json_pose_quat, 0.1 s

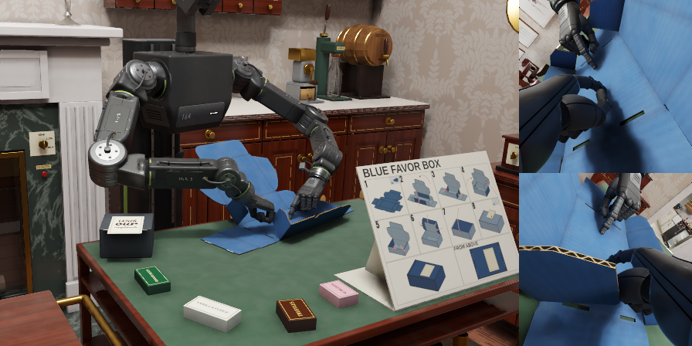R 455 -94 7, 4 8 -100, 38 92 9, 0, tips 28 65 79, 24 93 102, 5 34 53, -8 31 49, -18 32 46. L 460 90 1, 1 -13 -99, -15 98 -13, 0, tips 28 -66 80, 25 -93 101, 5 -33 54, -8 -32 50, -19 -31 45. Base. Camera 1396 -1247 556, -62 74 -26, 76 65 4
{"right": {"position": [0.455, -0.094, 0.007], "rotation": [0.012, 0.194, 0.980, 0.045], "gripper": 0.000, "thumb": [0.028, 0.065, 0.079], "index": [0.024, 0.093, 0.102], "middle": [0.005, 0.034, 0.053], "ring": [-0.008, 0.031, 0.049], "little": [-0.018, 0.032, 0.046]}, "left": {"position": [0.460, 0.090, 0.001], "rotation": [0.001, -0.076, 0.995, -0.065], "gripper": 0.000, "thumb": [0.028, -0.066, 0.080], "index": [0.025, -0.093, 0.101], "middle": [0.005, -0.033, 0.054], "ring": [-0.008, -0.032, 0.050], "little": [-0.019, -0.031, 0.045]}, "base": [0.000, 0.000, 0.000]}

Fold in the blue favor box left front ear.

{"right": {"position": [0.454, -0.093, -0.002], "rotation": [0.010, 0.187, 0.981, 0.044], "thumb": [0.028, 0.065, 0.080], "index": [0.024, 0.092, 0.102], "ring": [-0.008, 0.032, 0.049]}, "left": {"position": [0.460, 0.093, -0.008], "rotation": [0.000, -0.075, 0.996, -0.045], "thumb": [0.028, -0.066, 0.079], "index": [0.022, -0.067, 0.106], "middle": [0.005, -0.034, 0.054], "little": [-0.018, -0.031, 0.045]}}
